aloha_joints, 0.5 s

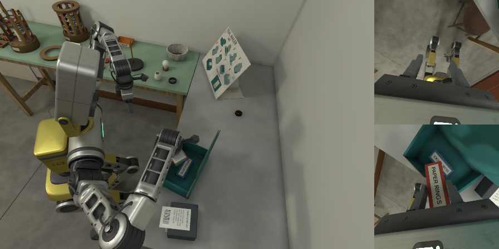R joints 142 53 -117 117 -60 77 42, 385 -181 171, 18 18 -97, 26 -96 -13, 44. L joints 148 41 -101 127 -39 88 81, 240 121 202, 0 0 -100, 0 -100 0, 63. Torso joints 233. Base. Camera 263 -566 907, 23 57 -79, 96 -29 7
[2.580, 0.717, -1.769, 2.218, -0.685, 1.538, 1.409, 0.57, 2.478, 0.929, -2.051, 2.037, -1.042, 1.350, 0.738, 0.40, 0.233, 0.000, 0.000, 0.000]

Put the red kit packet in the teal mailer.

[2.580, 0.716, -1.769, 2.217, -0.684, 1.539, 1.409, 0.57, 2.281, 1.194, -2.068, 2.214, -1.386, 0.866, 0.310, 0.38, 0.232, 0.000, 0.000, 0.000]
